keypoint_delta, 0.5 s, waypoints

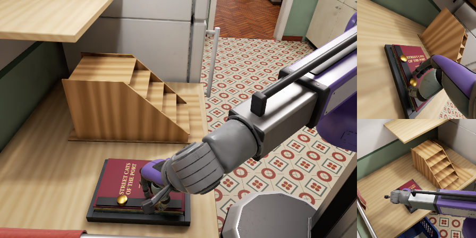R -32 511 351, 1 100 0, -59 1 81, 31, tips 15 24 122, 23 71 123, 7 71 123, -9 31 78, -18 32 70. Base. Camera 576, 3 62 79, 100 -4 0

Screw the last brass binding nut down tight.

R501502500523500547473499452t500499500i500500500m500500500r500500500l501500501 B500500500
